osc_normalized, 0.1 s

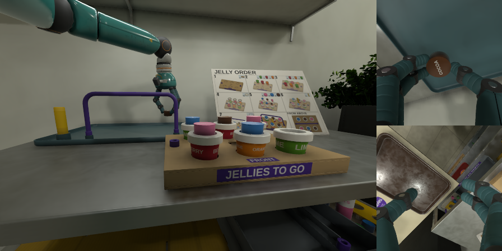R 420 -208 240, 0 0 -100, -1 100 0, 67, tips 0 -43 145, 12 42 146, -12 42 147. L 527 521 93, 13 7 -99, -41 91 1, 30, tips 0 24 145, 12 -23 146, -12 -22 147. Base. Head 43 9. Camera 164 63 121, 72 67 -16, 68 -73 0

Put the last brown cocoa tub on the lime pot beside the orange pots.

[0.000, 0.000, 0.000, 0.000, 0.000, 0.000, -0.08, 0.000, 0.000, 0.000, 0.000, 0.000, 0.000, 0.000, 0.000, 0.000, 0.001, -0.152, 0.030, 0.005, -0.003, -0.060, 0.77, 0.000, 0.000, 0.000, 0.000, 0.000, 0.000, 0.000, 0.000, 0.000, 0.000, 0.000, 0.000, 0.000, 0.000]
